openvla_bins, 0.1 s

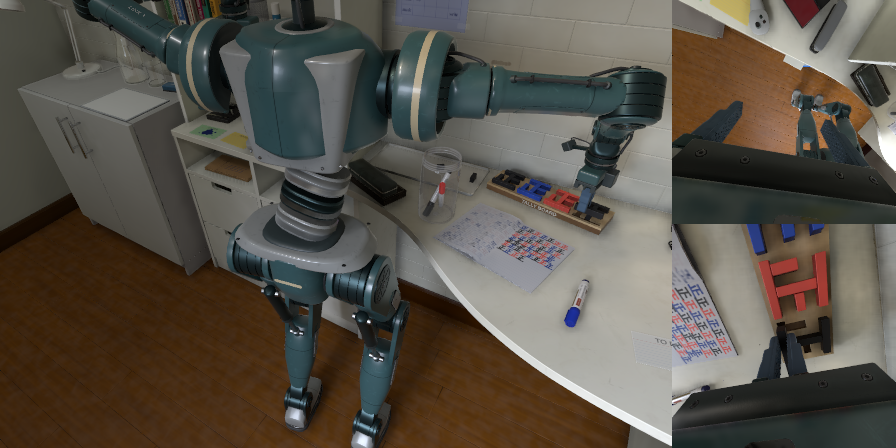R 626 -48 1112, 6 78 63, 72 -47 51, 10. L -247 -427 1185, 5 78 63, 92 20 -33, 110. Base. Camera 756, -5 -78 -63

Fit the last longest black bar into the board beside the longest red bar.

128 129 129 128 128 128 1 128 128 128 128 128 128 255 128 128 128
